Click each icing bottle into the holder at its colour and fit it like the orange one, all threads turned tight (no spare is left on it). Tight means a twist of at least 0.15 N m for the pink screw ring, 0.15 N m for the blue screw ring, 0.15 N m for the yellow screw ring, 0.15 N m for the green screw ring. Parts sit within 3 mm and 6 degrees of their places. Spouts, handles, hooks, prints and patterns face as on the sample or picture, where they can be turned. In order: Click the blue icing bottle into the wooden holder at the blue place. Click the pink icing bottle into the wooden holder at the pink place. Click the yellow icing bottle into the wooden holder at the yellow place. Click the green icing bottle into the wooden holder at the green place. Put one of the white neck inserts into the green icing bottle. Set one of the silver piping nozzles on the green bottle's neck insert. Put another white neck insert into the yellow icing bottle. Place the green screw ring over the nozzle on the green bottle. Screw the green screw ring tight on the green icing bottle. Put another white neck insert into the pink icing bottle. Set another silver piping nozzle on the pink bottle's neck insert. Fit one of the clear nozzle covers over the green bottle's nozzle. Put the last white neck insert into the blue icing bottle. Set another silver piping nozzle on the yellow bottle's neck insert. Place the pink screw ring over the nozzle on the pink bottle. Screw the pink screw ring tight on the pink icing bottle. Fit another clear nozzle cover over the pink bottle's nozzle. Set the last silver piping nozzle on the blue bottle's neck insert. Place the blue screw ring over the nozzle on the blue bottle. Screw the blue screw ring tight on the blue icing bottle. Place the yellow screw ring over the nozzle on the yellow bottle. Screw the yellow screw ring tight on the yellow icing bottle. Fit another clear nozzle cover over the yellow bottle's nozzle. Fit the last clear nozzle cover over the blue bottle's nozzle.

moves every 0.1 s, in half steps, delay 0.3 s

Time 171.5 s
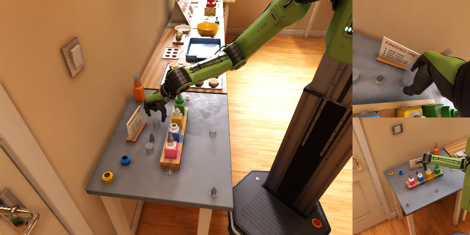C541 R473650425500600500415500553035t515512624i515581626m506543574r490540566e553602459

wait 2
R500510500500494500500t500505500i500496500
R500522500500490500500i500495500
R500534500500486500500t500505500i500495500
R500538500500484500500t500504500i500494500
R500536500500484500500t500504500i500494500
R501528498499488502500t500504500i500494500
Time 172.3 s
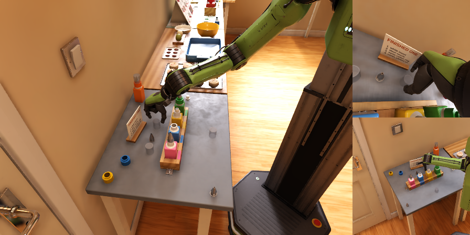C541 R473654425500600500412500548028t515517624i515576626m506543574r490540566e554603459

R501518498499492502500t500504500i500494500
R500510500500496500500t500504500i500493500
Rt500504500i500493500
Rt500504500i501493499
hold
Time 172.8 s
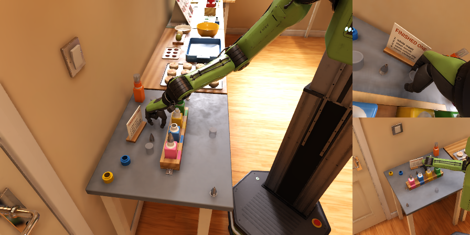C541 R473661425500600500408500539018t515523624i515567626m506543574r490540566e556604459

Rt501510497i502488496m500500498r500500498
Rt501518495i502482494m500500497r500500497
Rt502521494i503481493m500500497r500500497
Ri503481493m500500497r500500497
Ri503481493m500500497r500500497
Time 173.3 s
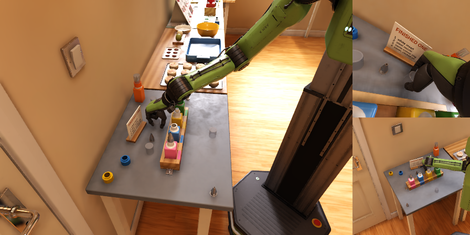C541 R473661425500600500408500539015t515524624i516563625m506543573r490540565e556604459

Rm500500497r500500497
Rm500500497r500500497
hold
R501492498500502500500m500500497r500501497
R501482498500506500500
